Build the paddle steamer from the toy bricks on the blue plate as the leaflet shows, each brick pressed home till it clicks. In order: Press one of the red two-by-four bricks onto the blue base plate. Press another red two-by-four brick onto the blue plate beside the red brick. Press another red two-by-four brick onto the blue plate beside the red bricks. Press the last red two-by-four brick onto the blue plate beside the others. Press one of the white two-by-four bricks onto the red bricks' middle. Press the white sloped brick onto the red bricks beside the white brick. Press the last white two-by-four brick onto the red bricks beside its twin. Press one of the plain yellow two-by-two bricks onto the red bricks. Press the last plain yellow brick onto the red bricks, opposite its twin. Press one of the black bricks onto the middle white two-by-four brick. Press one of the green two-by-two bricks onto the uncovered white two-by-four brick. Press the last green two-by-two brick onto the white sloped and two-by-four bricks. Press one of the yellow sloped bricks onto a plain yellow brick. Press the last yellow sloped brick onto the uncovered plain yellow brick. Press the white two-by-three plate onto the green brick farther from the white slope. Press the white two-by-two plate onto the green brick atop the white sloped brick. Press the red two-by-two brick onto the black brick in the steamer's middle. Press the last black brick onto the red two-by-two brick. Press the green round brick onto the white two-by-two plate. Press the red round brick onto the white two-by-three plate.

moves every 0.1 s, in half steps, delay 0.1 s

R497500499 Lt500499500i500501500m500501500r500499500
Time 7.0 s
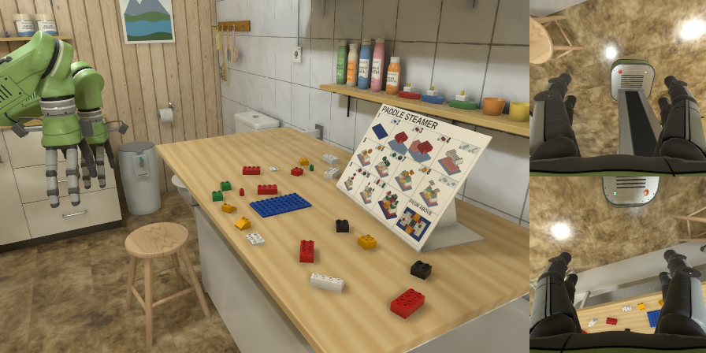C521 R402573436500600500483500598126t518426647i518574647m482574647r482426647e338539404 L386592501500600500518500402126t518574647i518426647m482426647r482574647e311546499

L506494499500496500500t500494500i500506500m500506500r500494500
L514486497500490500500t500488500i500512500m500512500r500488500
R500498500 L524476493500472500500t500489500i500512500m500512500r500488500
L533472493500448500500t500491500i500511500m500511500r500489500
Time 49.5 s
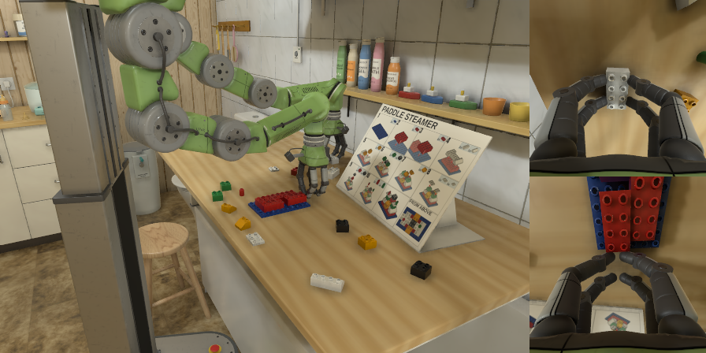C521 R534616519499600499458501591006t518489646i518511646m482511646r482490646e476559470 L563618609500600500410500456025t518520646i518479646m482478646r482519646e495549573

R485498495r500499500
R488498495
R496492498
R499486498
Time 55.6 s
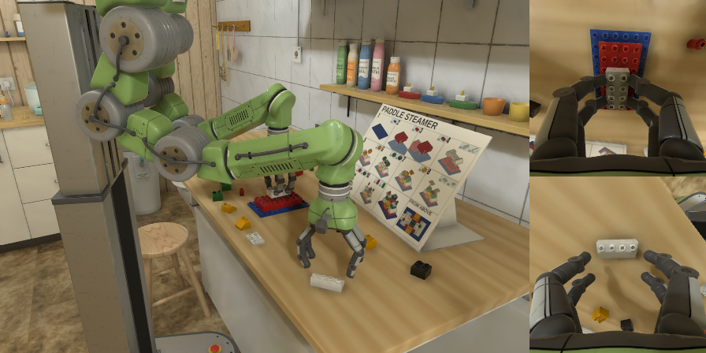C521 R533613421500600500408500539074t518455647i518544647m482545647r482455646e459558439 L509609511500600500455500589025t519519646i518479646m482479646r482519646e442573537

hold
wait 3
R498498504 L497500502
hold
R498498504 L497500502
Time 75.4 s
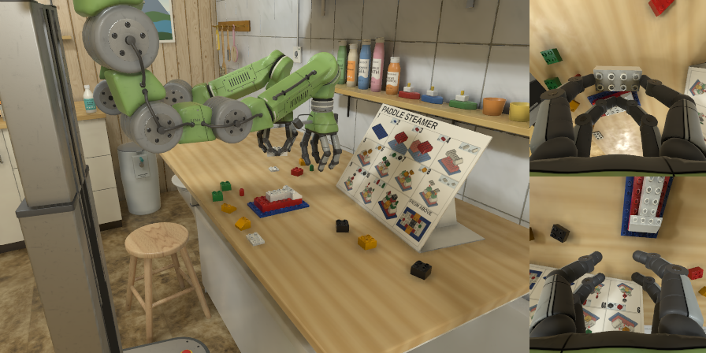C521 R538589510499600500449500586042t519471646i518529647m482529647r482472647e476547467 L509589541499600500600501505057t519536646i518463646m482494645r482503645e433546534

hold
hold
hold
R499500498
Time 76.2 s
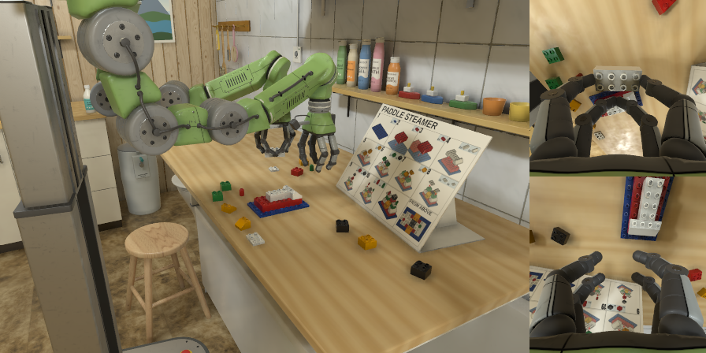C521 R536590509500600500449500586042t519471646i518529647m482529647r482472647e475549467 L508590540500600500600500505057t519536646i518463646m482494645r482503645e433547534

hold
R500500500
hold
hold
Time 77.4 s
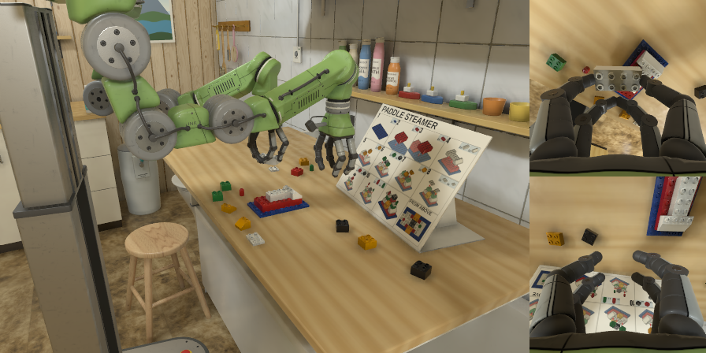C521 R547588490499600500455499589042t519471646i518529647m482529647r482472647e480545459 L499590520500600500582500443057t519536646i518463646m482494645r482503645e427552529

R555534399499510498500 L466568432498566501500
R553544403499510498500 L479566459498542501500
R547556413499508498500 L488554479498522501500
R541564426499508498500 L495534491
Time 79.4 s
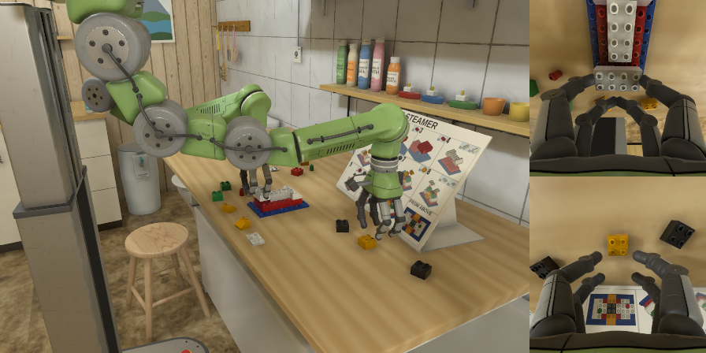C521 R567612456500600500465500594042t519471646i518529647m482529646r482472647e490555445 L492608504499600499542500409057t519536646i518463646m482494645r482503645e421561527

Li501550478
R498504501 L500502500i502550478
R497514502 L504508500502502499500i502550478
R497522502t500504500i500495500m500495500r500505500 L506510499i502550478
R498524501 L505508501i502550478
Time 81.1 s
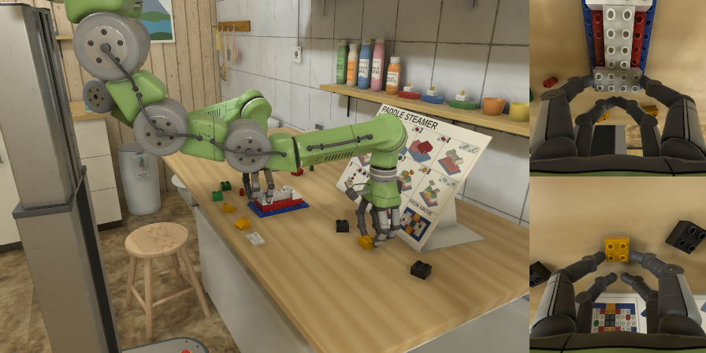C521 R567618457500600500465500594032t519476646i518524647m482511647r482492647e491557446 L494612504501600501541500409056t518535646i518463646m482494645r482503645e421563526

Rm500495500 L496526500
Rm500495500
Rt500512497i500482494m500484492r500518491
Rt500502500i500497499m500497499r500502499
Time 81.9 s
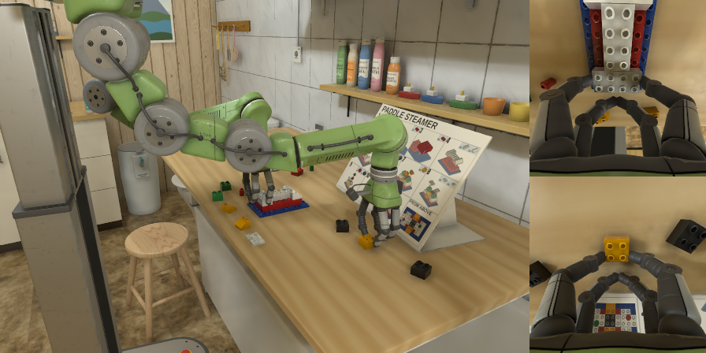C521 R567618457500600500465500594026t519479646i518521646m482506646r482496647e491556446 L494613504501600501541500409057t518535645i518462646m482494645r482504646e421564526

Rr500543464 Lt500501500i500499500r500501499
R497490502t500531484 Lt499501500i500499500m500499499r500501499
R492476502500498500500m500458466 L495500503t500502500i500498500m500498499r500502499
R483458514500490500500 L495490503t500508500i500492500m500487500r500512500
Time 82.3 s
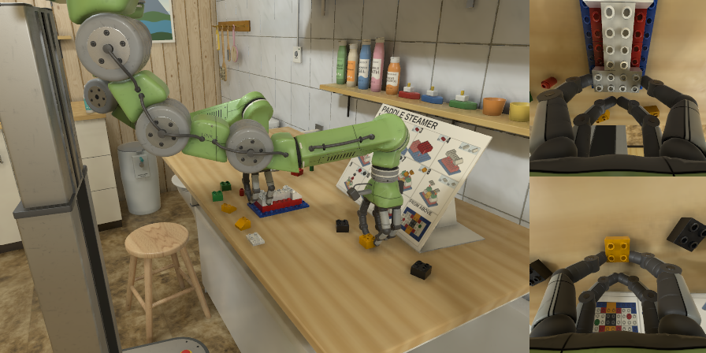C521 R568617457500600500465500594025t519480645i518520646m482505646r482496646e491557446 L494613504500600500541501409062t518538645i518459646m482491646r482506645e421564526

R468444532500478500500 L495476503t500516501i500487501m500476501r500524501
R448440555500464500500 L501462511500496500500m500471502r500529502
R431446574498452501500 L509454525500490500500t500506501i500495501m500476501r500527501
R421456584498444501500 L522452550500480500500t500488500i500510500m500499500r500503500
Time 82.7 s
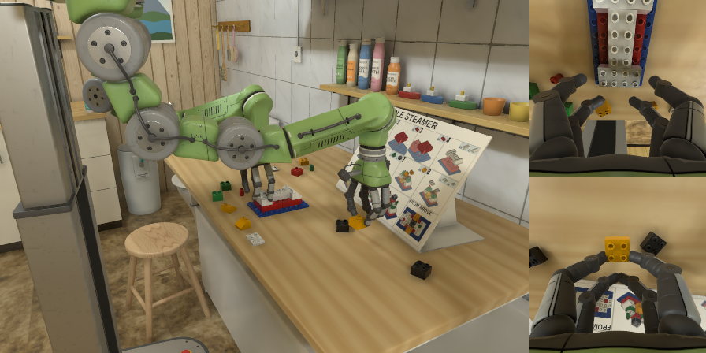C521 R560606464501600501448500586025t519480645i518520646m482505646r482496646e486555448 L494607506499600500543500410089t518553646i518448647m482467647r482530647e421562527

R419464588498442501500 L537462580500468500500t500484500m500506500
R417472589498440501500 L549474601500460500500t500487500i500511500m500505500r500495500
R417478589499440503500 L554484610500456500500t500489500i500511500m500505500r500496500
R415482590501438502500 L554490612502454499500t500495500i500512500
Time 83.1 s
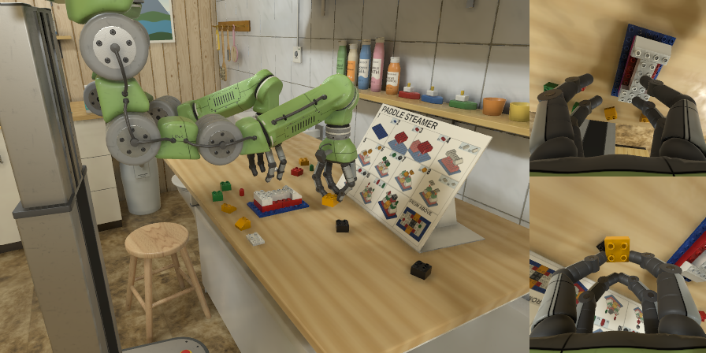C521 R543599482502600500418502557025t519480645i518520646m482505646r482496646e474555453 L502600523499600499563500422063t518537647i518458647m482468647r482531647e427557529

R415486590501438502500 L554496612502454499500t500495500i500511500
R414488591501438502500 L554498610502454499500t500496500i500505500
R414492591499438503500 L552502611502456499500t500497499i500503499m500504499r500496499
R414498591500438500500 L552504611502456496500t500490498i500512497m500514497r500487497
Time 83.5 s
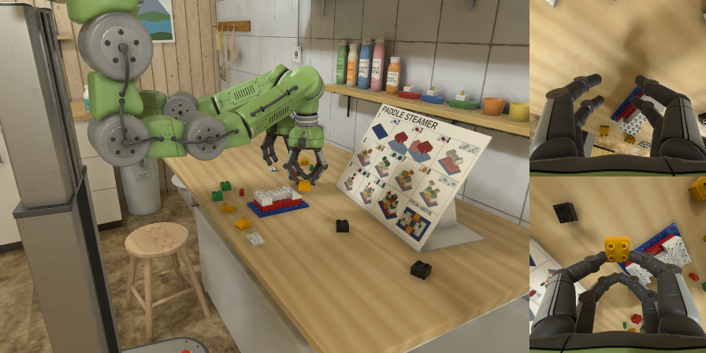C521 R526596501502600500401501516025t519480645i518520646m482505646r482496646e464554458 L514600546499600499585501447046t518531647i518469647m482471647r482529647e438555536

R414504588500440500500e468492525 L554508612502454496500t500499500i500501500m500499500r500501500
R419510583501442502500 L554510610502454496500
R425520578501446502500 L554512610503454498500
R441534561501458502500 L553518605503456498500
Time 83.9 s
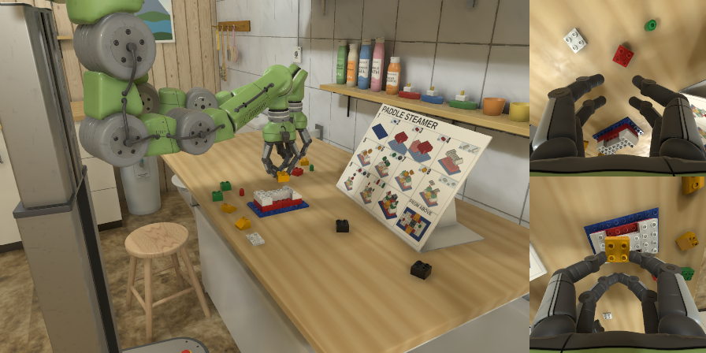C521 R509598519501600500404501473025t519480645i518520646m482505646r482496646e457553463 L525602570499600499597501477040t518528646i518472646m482473647r482527646e451553546

R464548537503474501500 L551524602502458496500m500499500r500501500
R483550514503488501500 L544528590502462496500
R494538501 L535532570502470496500
R498520497 L523530544502480496500
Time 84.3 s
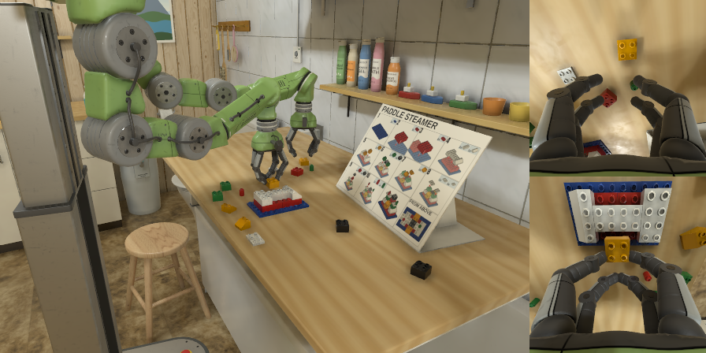C521 R502607526501600501410501457025t519480645i518520646m482505646r482496646e454557465 L535607591499600499600501506042t518529647i518471647m482471647r482529647e463548558

L512526521502490496500
L504516507502496496500
L500508500501498497500
hold
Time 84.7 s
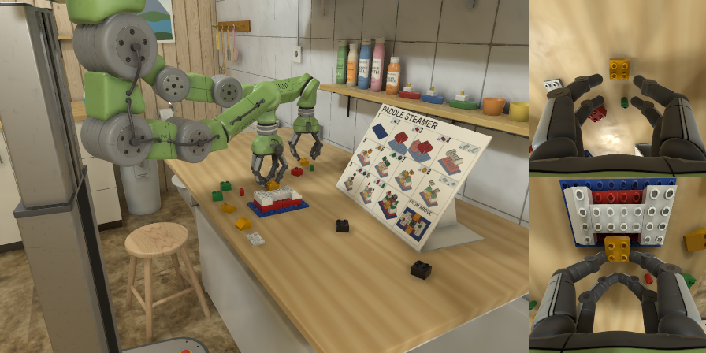C521 R502609526501600501409501458025t519480645i518520646m482505646r482496646e454559465 L537612596500600500599500513042t518529647i518471647m482471647r482529647e467546562

hold
R499500498
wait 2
R498500497 L499496494
hold
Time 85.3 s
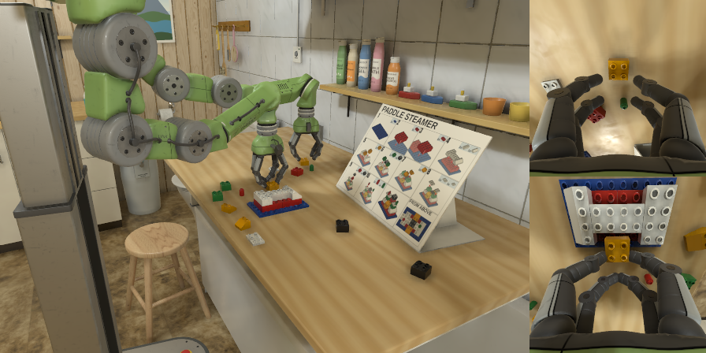C521 R502609526501600501409501458025t519480645i518520646m482505646r482496646e454559465 L537613596500600500599500513042t518529647i518471647m482471647r482529647e467546562

hold
R498498497 L498498497
hold
hold
R500504496497500499500
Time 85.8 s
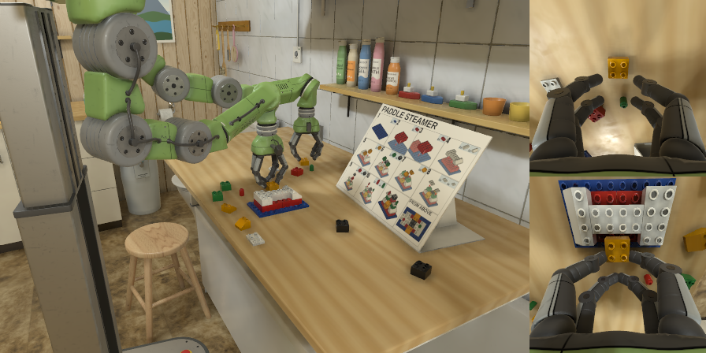C521 R502609526501600501409501458025t519480645i518520646m482505646r482496646e454559465 L537612595500600500599500513042t518529647i518471647m482471647r482529647e467546562

R501508495494502501500
R501508495
R501506495
R500506496
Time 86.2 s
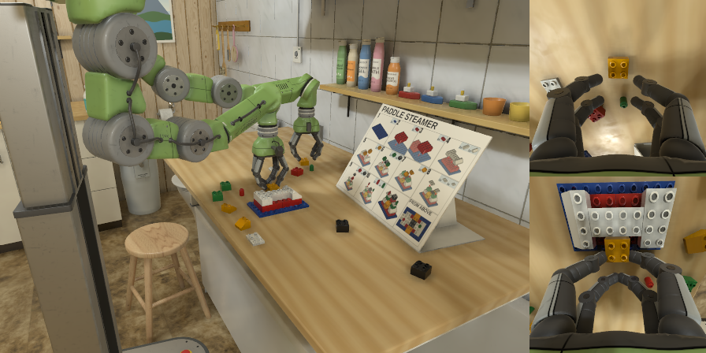C521 R502611525500600498409499458025t519480645i518520646m482505646r482496646e455558466 L537612595500600500599500513042t518529647i518471647m482471647r482529647e467546562

R498504497
R498502497
R498504497
R499506498
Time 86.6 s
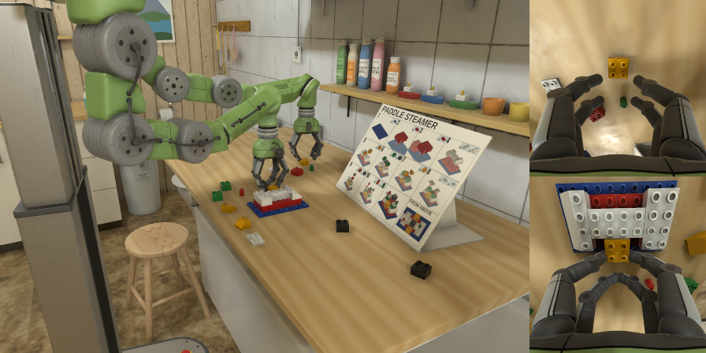C521 R502612525500600498409500458025t519480645i518520646m482505646r482496646e455559465 L537612595500600500599500513042t518529647i518471647m482471647r482529647e467546562

R499506498
hold
hold
R498500497t500523490i500465483m500466477r500535476 L499510498
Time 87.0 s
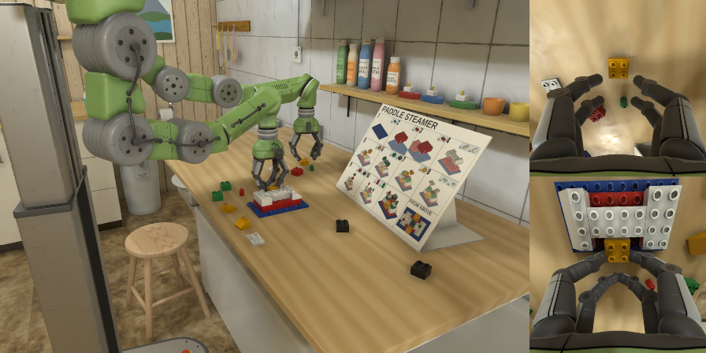C521 R502612525500600498409500459025t519480645i518521646m482505646r482496646e455559466 L537612595500600500599500513042t518529647i518471647m482471647r482529647e467546562

R498498497t500508497i500487496m500487494r500513494 L499520498500498500500t500497500i500503500m500503500r500497500
Rt500499500i500500501m500501500r500499500 L498524497t500495500i500505500m500505500r500495500
Rt500499500i500501500 L498520497i500505500m500505500
Rt500499500i500501500m500501500r500499500 L496514498t500495500i500505500m500505500r500495500
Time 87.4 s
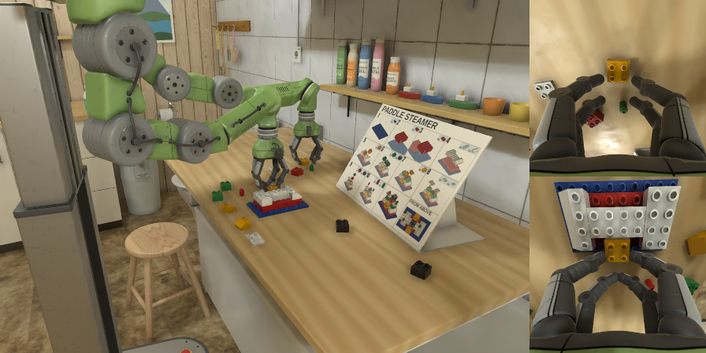C521 R502612525500600498409500458028t519478646i518522647m482507647r482494647e454559466 L538617595500600499599500514036t518525646i518474647m482474647r482526647e468547562

Rt500499499i500502499m500501499r500499499 Lt500495500i500505500m500505500r500495500
R499492498t500495500i500505499m500506499r500494499 L498500497t500495500i500505500m500505500r500495500
R499486498t500489501i500510500m500515500r500485500 L498498497t500501500i500501500m500505500r500495500
R499478498i500507500m500519500r500481500 Lm500505500r500495500
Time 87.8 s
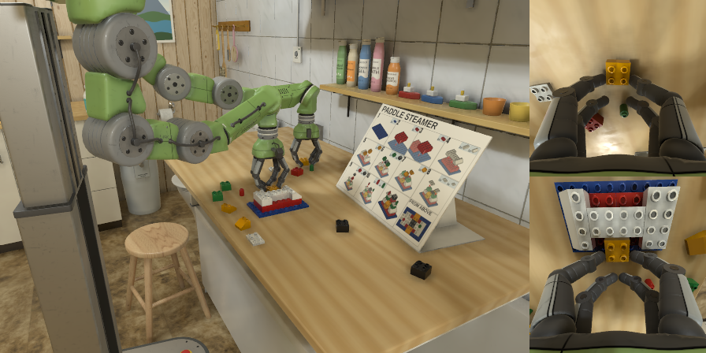C521 R502611525500600498409500458035t519474645i518525646m482510646r482491646e454559466 L538618595500600500599500514029t518522647i518477647m482480647r482520647e468548562

R498476497t500502501i500498501m500499501r500500501 Lm500505500r500495500
R500478496t500504500i500496500m500495500r500506499 Lm500505500r500495500
R501484493t500505500m500495500r500506499 Lm500505500r500495500
R501490490t500505500i500495500m500494499r500507499 Lm500505500r500495500
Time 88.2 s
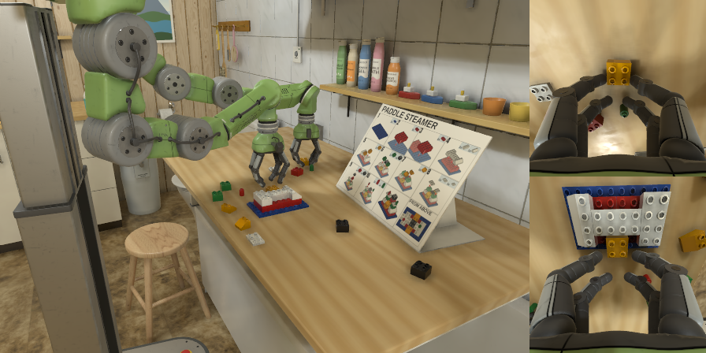C521 R502607525500600499409500458039t519472646i518527646m482516647r482485647e455557466 L538618595500600500599500514031t518524647i518477647m482485647r482515647e468548562

R502494487m500495500 Lm500506500r500495500
R502494487t500505500i500496500 Lm500506500r500495500
R500496488t500505500i500496500m500495500r500505500 Lm500506500r500495500
R501498490t500505500i500496500m500495500r500504500 Lm500505500r500495500
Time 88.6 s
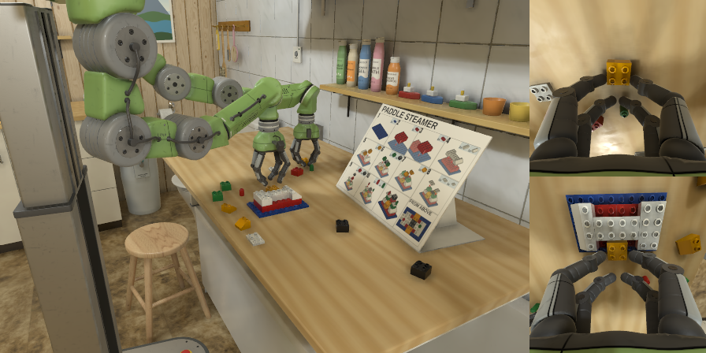C521 R503606523500600499409500458030t519477646i518523646m482511647r482490646e455557465 L538618595500600500599500514031t518524647i518477647m482492647r482509647e468548562

R501498493t500505500i500496500m500495500r500505500 Lt500493498i500510497m500509496r500492496
R500498496t500505500i500496500m500495500r500504500 Lt500481492i500528488m500525484r500476485
R500502496t500505500i500496500 Lt500470486i500542477m500538471r500463472
Rt500505500i500496500 Lt500468483i500544473m500540467r500460468
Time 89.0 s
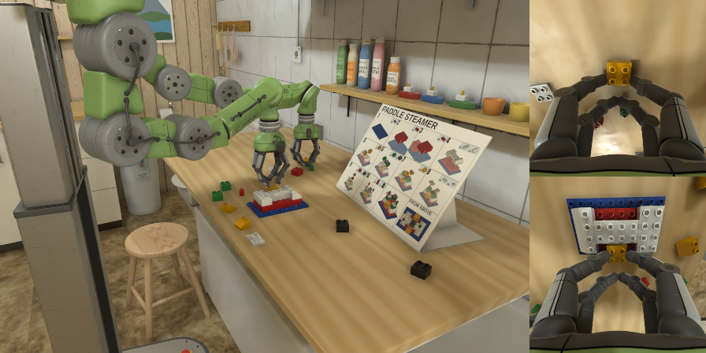C521 R503606522500600498409500458019t519484647i518518646m482507647r482493647e454557464 L538618595500600500599500514026t518521646i518480646m482496646r482506645e468548562

R499504498502502499500t500505500i500496500
Rt500505500i500496500 Lt501468484
R498504497t500505500i500496500 Li500544473
R499504494t500505500i500496500
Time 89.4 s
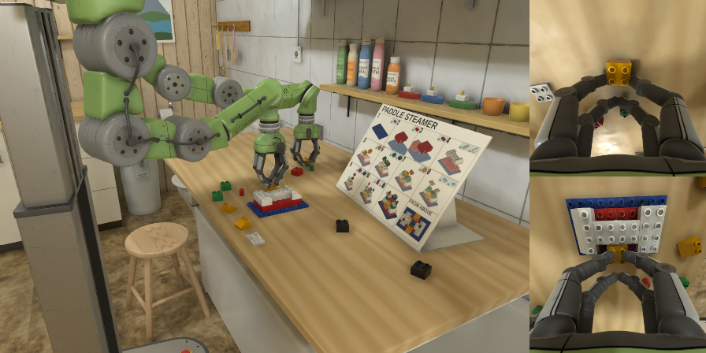C521 R504607522501600499409500459008t519490647i518514646m482507648r482493647e454557464 L538618595500600500599500514025t518521645i518480646m482496645r482505645e468548562

R501504493t500505500i500496500
R501506493i500496500
R500508491i500496500
R499510494i500495500
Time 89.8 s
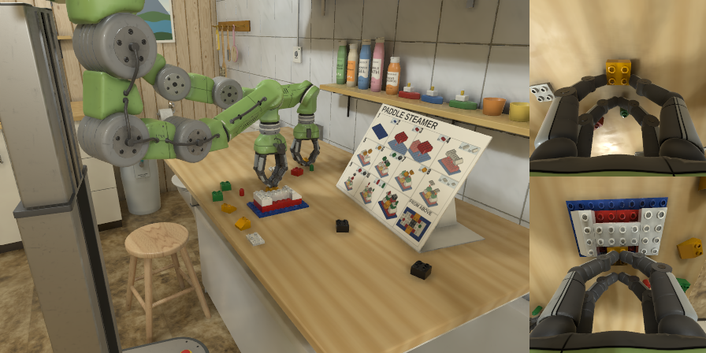C521 R504607521501600499409500459000t519495646i518510647m482507648r482493647e454558463 L537618595500600500599500514025t519521645i518480646m482496645r482505645e468548562

R500510496i500495500 L499498498
R498512497t500506497i500491496m500488495r500512495
R498516497t500519490i500474485m500471483r500529483
Rt500529480i500461471m500458468r500541468 L502500499
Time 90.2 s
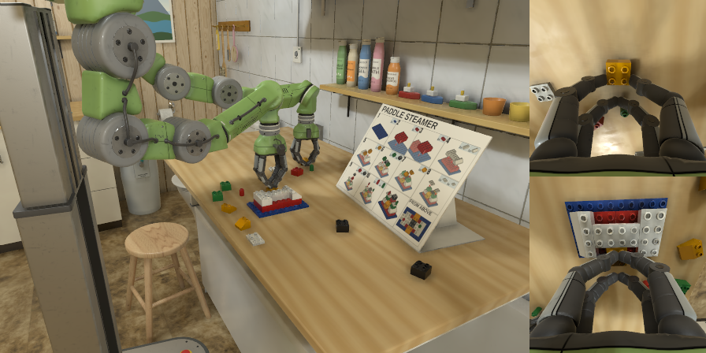C521 R504608521501600499409501459000t519495647i518508647m482506647r482494647e454558463 L537618595500600500599500514025t519521645i518480646m482496645r482505645e468547562

Rt500530479i500459468m500456464r500543464
hold
Rr500542465 L496498498
hold
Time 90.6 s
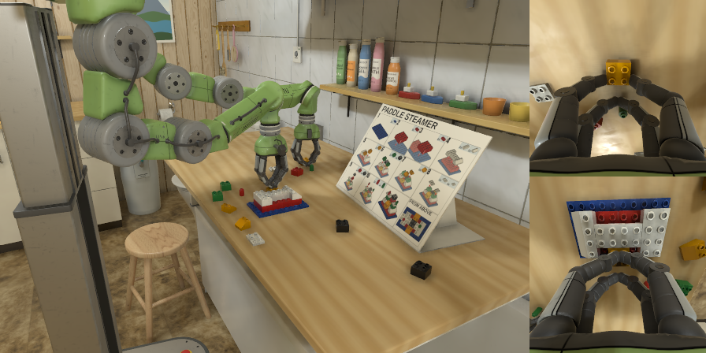C521 R504608521502600499409501459000t519498645i518507645m482505647r482496646e454558463 L538618595500600500599500514025t519521645i518480646m482496645r482505645e468547562

hold
R494502494 L498484497
R496492493 L498466492
R499480494 L491448468500498500500
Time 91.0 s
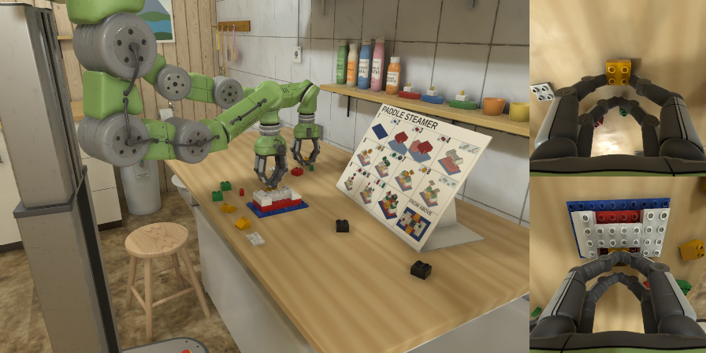C521 R504608521501600499409500459000t519498645i518507645m482505647r482496646e454558463 L538617595501600500599500514025t519521645i518480646m482496645r482505645e468547562

R503470489500498500500 L481438439501496502500
R519466469500496500500t499528480 L475442411501494502500t499469484i501544473
R539466443500494500500i500460469m500458465r500541466 L472452390498492501500i501544473
R559472422500492500500t499516489i500472481m500470478r500529479 L470466379497492502500i502544473
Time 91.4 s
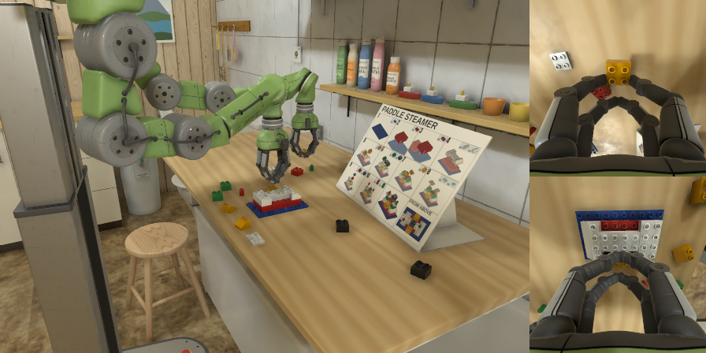C521 R507602517501600499410500457000t519498645i518507645m482505647r482496646e455556462 L534605582501600500598499518025t518521645i518480646m482496645r482505645e463550556

R572482408500490500500t500493499i500499496m500499495r500500495 L471472376497492502500i502544473
R576486404500490500500t500478502i500520501m500522500r500478500 L471480376499490503500i502544473
R577490401500490500500t500475502i500524502m500524501r500476501 L471484376499490503500i502544473
R575494402500488500500t500481502i500521503 L468488375497490502500i502544473
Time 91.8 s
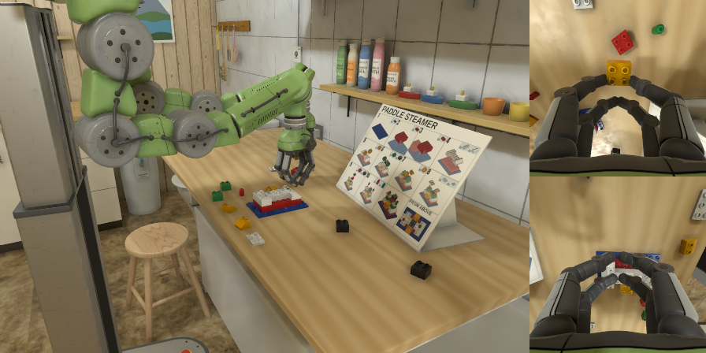C521 R522599498500600500413500451014t518484646i518514645m482513645r482487645e459552456 L529600557501600500597499524025t518521645i518480646m482496645r482505645e455555543

R575496402499488498500i500510501e537480476 L468490375497492502500i502544473e487508473
R575500402499490498500 L468494375497492502500i502544473
R575500402499490498500 L468498375498490501500i501544473
R575504402499490498500 L466504376498490501500i501544472
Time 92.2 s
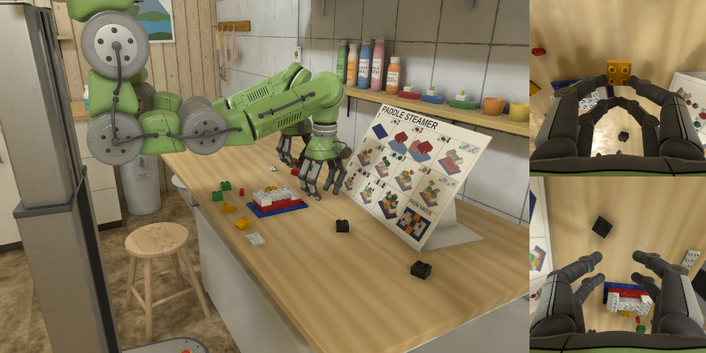C521 R539599478500600500417500444042t518471647i518529646m482529647r482471646e466549451 L523598531501600498595499530025t518521645i518480646m482496645r482505645e449558533

R576504404499488498500 L469504377498492501500i501544472
R576508404499488498500 L469512382497492502500i501544473
R574510405499490498500 L471520392497492502500i501544473
R574514405499490498500 L476532417498494501500i501544472
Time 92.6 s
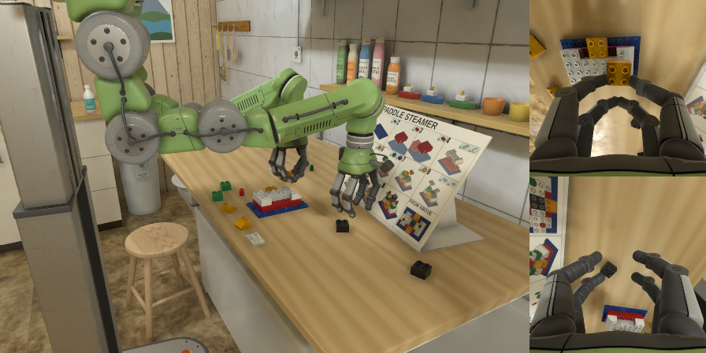C521 R553600460499600500421499438042t518471647i518529646m482529647r482471646e478546446 L518599509501600498593500536025t518521645i518480646m482496645r482505645e445561524

R575516406501490497500 L484540444498496501500i501544472
R573522410500490496500 L491538473i501544472
R567528416498490497500 L496528493i501544473
R554532433499492498500 L497512502499500498500i501544473
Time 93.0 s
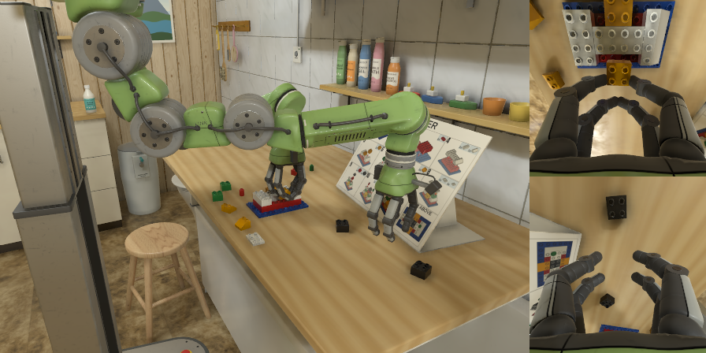C521 R571605438499600500427499432042t518471647i518529646m482529647r482471646e492542438 L515608496500600497592501539025t518521645i518480646m482496645r482505645e444566519

R539532452500494496500 Li501544472
R522528474 Li501544472
R507522489 Li501544472
R502510499499500498500 Li501544472
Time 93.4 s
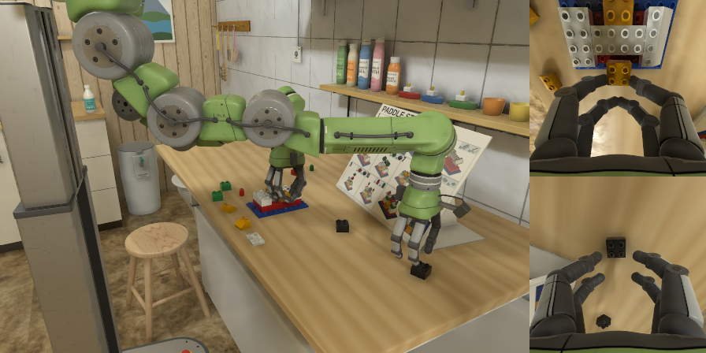C521 R579611428499600501429500429042t518471647i518529646m482529647r482471646e502539433 L515609496501600497592500539025t518521645i518480646m482496645r482505645e443568520

Re500524500 Li501544472e501482502
Re501522502 Li501544472
Li501544472
R497498502 Li501544472
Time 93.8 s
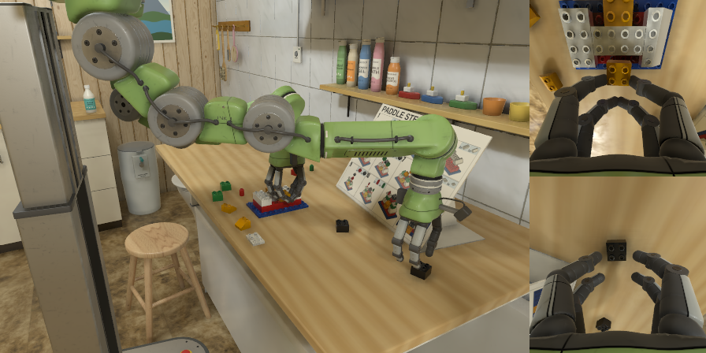C521 R579613428500600500429500429042t518471647i518529646m482529647r482471646e502542433 L515609496501600497592500539025t518521645i518480646m482496645r482505645e443566520

Li501544472
Li501544472
L498500504i501544472
R496496505 L496500505i501544472
L496500505i501544472
